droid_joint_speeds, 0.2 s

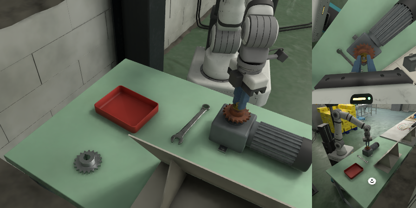R joints -9 5 114 0 61 64, 470 69 145, -1 0 -100, 82 58 -1, 16. Torso joints 401. Camera 1118 -13 686, -72 -18 -67, -26 97 1

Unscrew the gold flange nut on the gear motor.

[-0.01, 0.00, 0.00, -0.03, 0.00, -2.01, 0.90, 0.000]
